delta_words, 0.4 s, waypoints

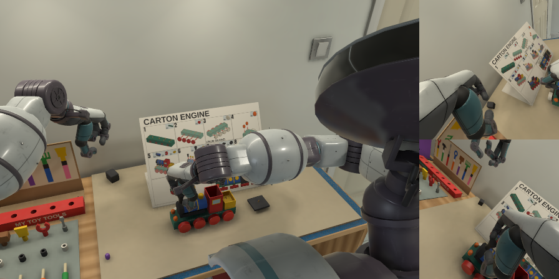R -71 714 728, -2 100 7, -57 -7 82, 17, tips 24 31 133, 26 83 135, 9 55 85. L -316 572 785, 6 100 -2, -24 0 -97, 15, tips 24 -34 133, 26 -83 135, 9 -54 92. Base. Camera 822, 1 56 83, 100 -2 0

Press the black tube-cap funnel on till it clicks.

R up 11 near 1 close 3t500503500i500500500m500499508 L right 0t500500501i500500500m500500500 B500500500
